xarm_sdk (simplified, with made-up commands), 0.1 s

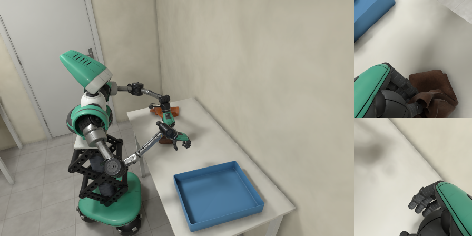R 544 -284 161, 0 0 -100, 88 47 0, 41, tips 15 19 124, 21 74 125, 4 75 125, -12 75 121, -28 77 109. L 490 -2 97, -3 28 -96, -15 95 28, 0, tips 15 -36 125, 22 -51 126, 3 -49 126, -12 -47 122, -28 -49 109. Base. Camera 375 -1350 1123, 12 81 -57, 99 -16 -3
right.set_servo_cartesian([543.6, -284.4, 160.6, 179.7, 0.1, 117.8])
right.set_gripper_position(359)
right.move_thumb(15.2, 18.9, 124.3)
right.move_index(20.7, 74.3, 125.1)
right.move_middle(3.9, 74.7, 124.9)
right.move_ring(-12.4, 74.7, 121.4)
right.move_little(-28.0, 76.5, 109.3)
left.set_servo_cartesian([489.6, -2.1, 96.8, 164.0, 0.8, -171.4])
left.set_gripper_position(0)
left.move_thumb(15.3, -35.9, 124.8)
left.move_index(21.6, -51.2, 125.9)
left.move_middle(3.0, -49.1, 126.5)
left.move_ring(-12.4, -47.3, 122.0)
left.move_little(-27.5, -49.2, 109.3)
base.move(0.0, 0.0, 0.0)

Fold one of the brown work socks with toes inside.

right.set_servo_cartesian([543.5, -284.5, 160.6, 179.7, 0.0, 117.8])
right.set_gripper_position(358)
right.move_thumb(15.0, 18.1, 124.2)
right.move_index(20.7, 74.2, 125.1)
right.move_middle(3.8, 75.0, 124.8)
right.move_little(-27.9, 76.6, 109.3)
left.set_servo_cartesian([495.0, -33.6, 71.9, 158.3, 0.3, -173.4])
left.move_thumb(22.2, -81.6, 97.4)
left.move_index(18.7, -25.5, 111.7)
left.move_middle(5.6, -35.0, 117.9)
left.move_ring(-12.4, -47.8, 122.0)
left.move_little(-27.7, -49.9, 109.3)
base.move(0.0, -0.1, 0.0)
